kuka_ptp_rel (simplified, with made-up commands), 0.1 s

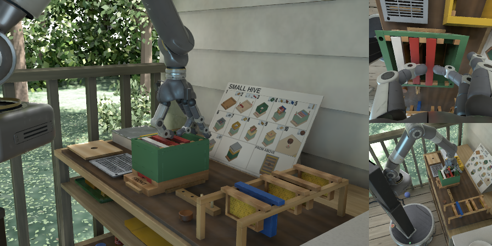R joints 46 33 20 110 -28 45 7, 505 -249 147, 0 1 -100, 81 -58 0, 12, tips 0 -20 158, 30 95 176, 0 16 160, -30 102 174. Torso joints 797. Base. Camera -542 -611 445, 93 30 -23, 30 -95 0

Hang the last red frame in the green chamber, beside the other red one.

PTP_REL {A1 0.01, A2 0.05, A3 -0.02, A4 0.02, A5 0.01, A6 -0.09, A7 0.02}
GRIP(0.0)
SET_thumb({thumb_x 0.0, thumb_y 0.9, thumb_z -1.1})
SET_middle({middle_x 0.0, middle_y 0.4, middle_z 1.0})
